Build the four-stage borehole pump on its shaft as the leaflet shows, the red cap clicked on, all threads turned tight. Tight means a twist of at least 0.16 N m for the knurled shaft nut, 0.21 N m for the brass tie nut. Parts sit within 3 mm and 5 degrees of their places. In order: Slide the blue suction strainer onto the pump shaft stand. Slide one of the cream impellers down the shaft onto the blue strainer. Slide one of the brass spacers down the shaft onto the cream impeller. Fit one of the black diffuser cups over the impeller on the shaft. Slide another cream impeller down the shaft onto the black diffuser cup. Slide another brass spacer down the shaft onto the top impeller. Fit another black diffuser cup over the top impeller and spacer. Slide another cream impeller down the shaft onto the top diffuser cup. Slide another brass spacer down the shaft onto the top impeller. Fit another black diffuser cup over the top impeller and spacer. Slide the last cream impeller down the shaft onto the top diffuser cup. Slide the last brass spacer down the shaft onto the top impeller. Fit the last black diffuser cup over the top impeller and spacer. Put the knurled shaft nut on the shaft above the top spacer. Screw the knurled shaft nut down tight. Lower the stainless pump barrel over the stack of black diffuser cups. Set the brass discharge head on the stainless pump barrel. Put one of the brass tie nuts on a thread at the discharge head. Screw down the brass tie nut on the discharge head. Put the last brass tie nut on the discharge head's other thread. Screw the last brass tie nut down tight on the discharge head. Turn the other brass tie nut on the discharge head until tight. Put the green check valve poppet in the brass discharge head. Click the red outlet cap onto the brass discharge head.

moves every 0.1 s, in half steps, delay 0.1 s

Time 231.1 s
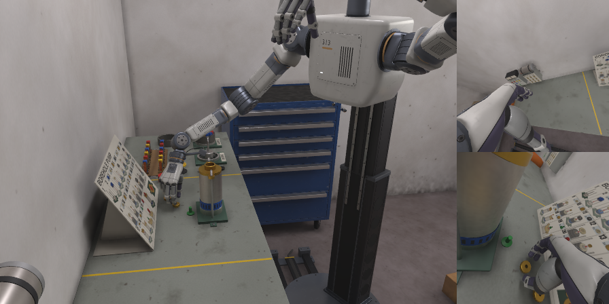C522 R448687579500600500470500405038t515521624i523573625m506573625r490540566l479539560e516606642 L539521466500600500579500561096t515512623i521394624m504394625r487393622l472396602e626511450

R501522498t500502500i500497500m500497500r500499500l501500500
Rt500504500i500498500m500498500r500500499l500500499
R500506500t500498500i500501500m500501500r500500501l500500501
Rt500503500i500498500m500498500r500501500l500500499
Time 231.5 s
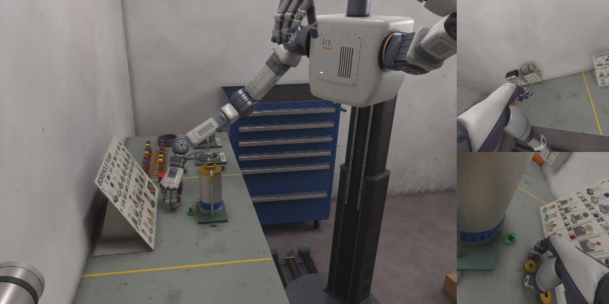C522 R449690579500600500470500405031t515524624i523571625m506570625r490540565l479539559e516607639 L539521466500600500579500561096t515512623i521394624m504394625r487393622l472396602e626511450

Rt500503500i500495500m500495500r500500501l500500501
Ri500495500
Rt500503500i500495500m500495500
Rt500503500i500495500m500495500
